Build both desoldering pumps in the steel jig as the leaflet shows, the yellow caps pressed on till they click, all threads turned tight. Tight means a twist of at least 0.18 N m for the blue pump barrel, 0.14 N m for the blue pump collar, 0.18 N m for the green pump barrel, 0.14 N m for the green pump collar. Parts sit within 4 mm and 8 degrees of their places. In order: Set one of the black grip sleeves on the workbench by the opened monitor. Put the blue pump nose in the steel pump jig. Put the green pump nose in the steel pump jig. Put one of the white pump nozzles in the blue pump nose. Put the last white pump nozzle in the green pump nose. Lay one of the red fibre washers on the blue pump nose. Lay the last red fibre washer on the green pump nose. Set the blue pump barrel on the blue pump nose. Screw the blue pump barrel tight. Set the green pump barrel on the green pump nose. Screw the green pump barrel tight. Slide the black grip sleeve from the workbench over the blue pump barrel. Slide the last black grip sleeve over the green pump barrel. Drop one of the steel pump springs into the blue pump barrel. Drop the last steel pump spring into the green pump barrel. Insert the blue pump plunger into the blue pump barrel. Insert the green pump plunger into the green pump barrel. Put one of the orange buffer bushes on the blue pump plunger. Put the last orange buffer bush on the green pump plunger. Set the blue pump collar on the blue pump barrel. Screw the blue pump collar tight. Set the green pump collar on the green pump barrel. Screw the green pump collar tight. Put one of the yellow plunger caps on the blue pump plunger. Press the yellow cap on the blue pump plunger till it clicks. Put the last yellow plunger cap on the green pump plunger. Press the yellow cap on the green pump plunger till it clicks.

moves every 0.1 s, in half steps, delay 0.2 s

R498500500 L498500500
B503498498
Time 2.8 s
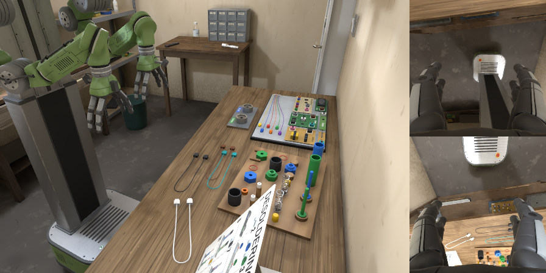C531 R419604459500600500548500588126t518426647i518574647m482574647r482426647e348569469 L444604518500600500452500412126t518574647i518426647m482426647r482574647e385570559

L498498500 B511494492
B521489484
B531484476
R506504488 B540478470
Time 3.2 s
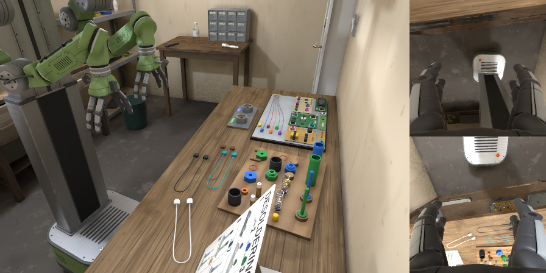C531 R420604454500600499550500587126t518426647i518574647m482574647r482426647e350569465 L446604513500600499450499413126t518574647i518426647m482426647r482574647e389569554

B548474465
B552471461
B554470459
B554469458
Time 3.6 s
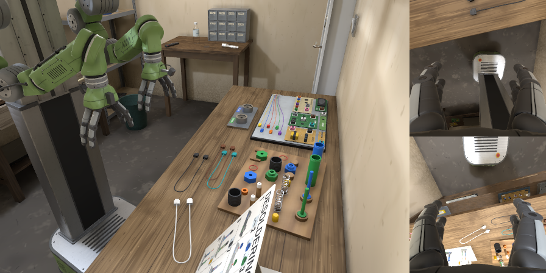C531 R425604427500600500558500581126t518426647i518574647m482574647r482426647e356569446 L457604482500600500442500419126t518574647i518426647m482426647r482574647e404569530

B552471460
B549473463
B543476467
B535480473
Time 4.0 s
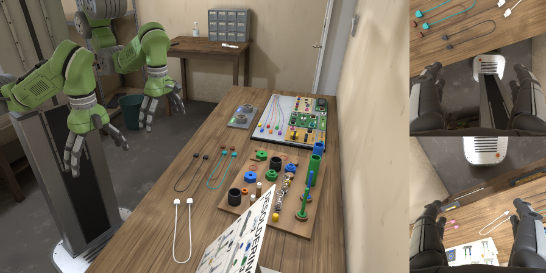C531 R426605395500600500568500574126t518426647i518574647m482574647r482426647e360569423 L464604447500600500432500426126t518574647i518426647m482426647r482574647e417569502

B526486480
B517492487
hold
hold
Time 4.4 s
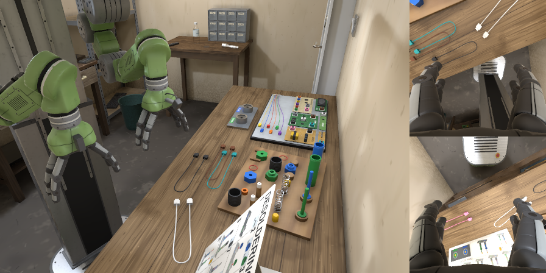C531 R425605378500600501572500569126t518426647i518574647m482574647r482426647e360569411 L466604427500600500428500431126t518574647i518426647m482426647r482574647e423569486

hold
hold
hold
hold
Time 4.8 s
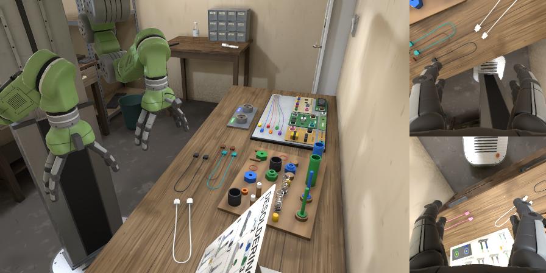C531 R425604380500600500572500569126t518426647i518574647m482574647r482426647e360569411 L466604429500600500428500431126t518574647i518426647m482426647r482574647e423569485

hold
hold
hold
R496500505 L502498503t500499500i500501500m500501500r500499500
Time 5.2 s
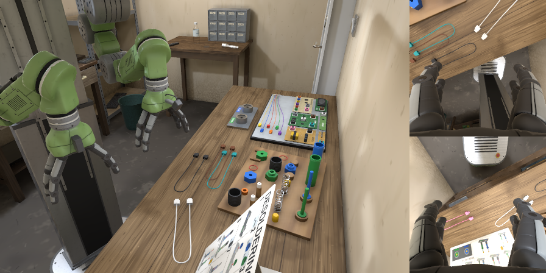C531 R425605379500600500572500569126t518426647i518574647m482574647r482426647e361569411 L466604427500600500428500431126t518574647i518426647m482426647r482574647e423569485

R483510507 L520498498499496498500t500494500i500506500m500506500r500494500
R469524510500502500500 L543498490498490497500t500488500i500512500m500512500r500488500
R453540515500504500500 L566498484495484496500t500489500i500512500m500512500r500488500
R439550518500506500500 L586498482493480492500t500491500i500511500m500511500r500489500
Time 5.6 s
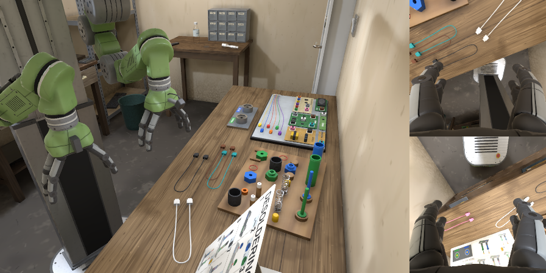C531 R422607380500600500573500568126t518426647i518574647m482574647r482426647e357572412 L471604427501600499430500428119t518567647i518433647m482433647r482567647e425570482

R430556523500506500500 L599496488492476490500t500494500i500511500m500511500r500489500
R427558525501506502500 L602496498492474490500t500495500i500511500m500511500r500489500
R430556526501506502500e463518520 L603496512494474490500t500495500i500511500m500511500r500489500e545504475
R437550523500506500500 L603494520495474487500t500493500i500511500m500511500r500489500
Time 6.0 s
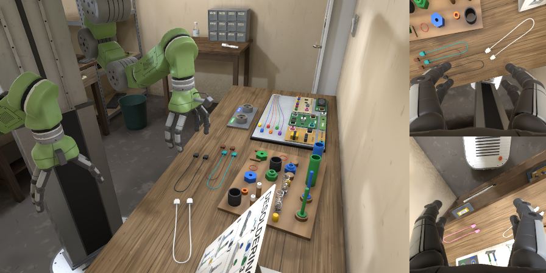C531 R406620385500600501576500565126t518426647i518574647m482574647r482426647e344581420 L494604424507600495445499416092t518556647i518448647m482448647r482552647e435573473

R451540518499506498500 L601494529495474487500t500492500i500511500m500511500r500489500e540498489
R466526512 L599496534495474487500t500491500i500512500m500512500r500488500
R482514505 L598496537495474487500t500491500i500510500m500510500r500490500
L598496537495474487500t500491500i500505500m500505500r500495500
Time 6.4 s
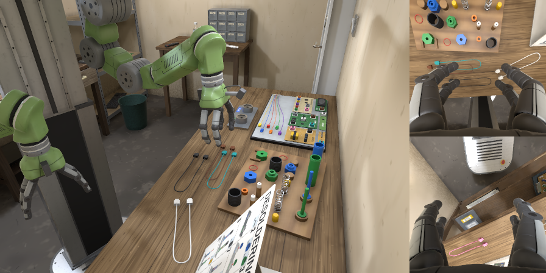C531 R397627388501600500578499562126t518426647i518574647m482574647r482426647e333585427 L514603429514599494460500408072t518548647i518460647m482460647r482540647e445573470

L598496539496474489500t500492500i500503500m500503500r500497500
L598496539498474488500t500499500
L596496540499474487500t500491498i500517496m500517496r500483496
L593496540499474487500t500498500i500501500m500501500r500499500
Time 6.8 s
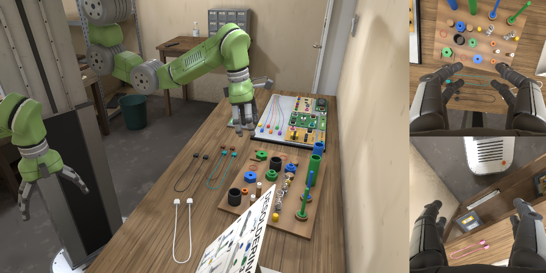C531 R397628388500600500578499562126t518426647i518574647m482574647r482426647e333586427 L536603437523597495478500402057t518539647i518466647m482466647r482535647e457573469

L589496537498474488500t500495500
L584496536498476488500
L566496527500482488500
L545496519500488491500i500499500m500499500r500501500
